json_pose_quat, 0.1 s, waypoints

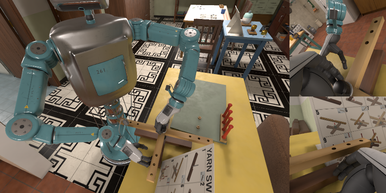R 519 -43 31, 12 68 -72, 99 -17 1, 39, tips 15 20 124, 21 74 126, 4 74 125. L 489 70 106, 0 0 -100, -13 99 0, 27, tips 15 -25 125, 21 -67 126, 4 -66 125. Base. Camera 759 -207 678, -60 41 -69, 59 81 -4
{"right": {"position": [0.519, -0.043, 0.031], "rotation": [0.238, -0.707, -0.600, -0.290], "gripper": 0.039, "thumb": [0.015, 0.020, 0.124], "index": [0.021, 0.074, 0.126], "middle": [0.004, 0.074, 0.125]}, "left": {"position": [0.489, 0.070, 0.106], "rotation": [0.002, -0.063, 0.998, 0.000], "gripper": 0.027, "thumb": [0.015, -0.025, 0.125], "index": [0.021, -0.067, 0.126], "middle": [0.004, -0.066, 0.125]}, "base": [0.000, 0.000, 0.000]}

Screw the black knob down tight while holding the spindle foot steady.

{"right": {"position": [0.518, -0.044, 0.027], "rotation": [0.240, -0.711, -0.597, -0.285], "index": [0.019, 0.074, 0.126]}, "left": {"position": [0.489, 0.071, 0.105], "rotation": [0.002, 0.059, 0.998, 0.000], "gripper": 0.009, "thumb": [0.016, -0.037, 0.122], "index": [0.021, -0.058, 0.124], "middle": [0.004, -0.064, 0.125]}, "base": [0.000, 0.000, -0.001]}
